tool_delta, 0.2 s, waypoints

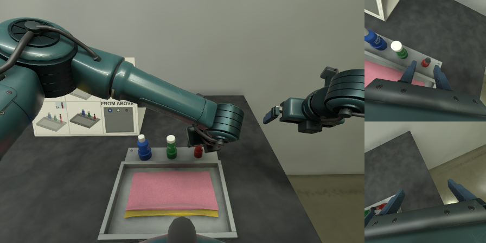R 303 318 361, 11 82 57, 98 1 -20, 110. L 56 383 355, -12 82 56, 98 0 21, 44. Base. Head 0 41. Camera 498, 0 66 75, 100 0 0

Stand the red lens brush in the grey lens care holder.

R500500500 L502484480500500500514 B500500500
